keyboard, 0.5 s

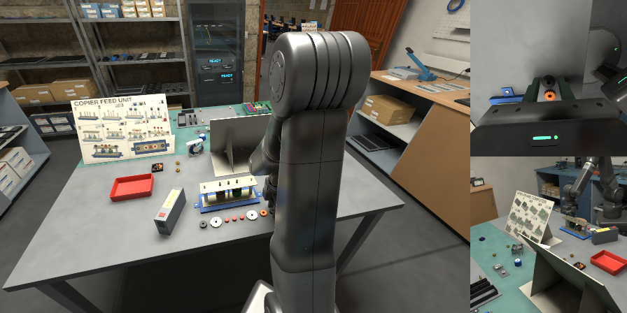R 140 609 475, 0 100 0, 22 0 -98, 38. Base. Camera 625, 0 61 80, 100 0 0

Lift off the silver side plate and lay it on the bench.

> a13 r87 w5 z28
